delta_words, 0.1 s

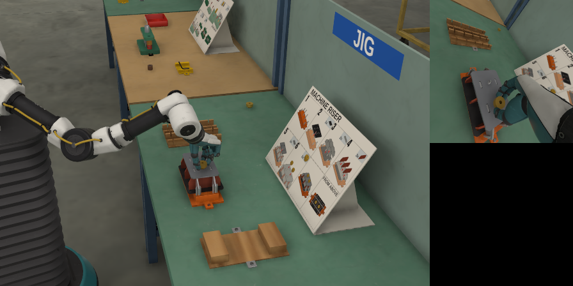R -32 857 1365, 0 100 0, 56 0 83, 23, tips 14 29 124, 24 66 125, 6 67 125, -10 40 64, -21 39 57. Base. Camera 960, 0 50 87, 100 -1 0

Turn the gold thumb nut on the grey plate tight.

R away 1 cw 21 close 15t503512497i498492498m500493498r500500497l501500498 B500500500
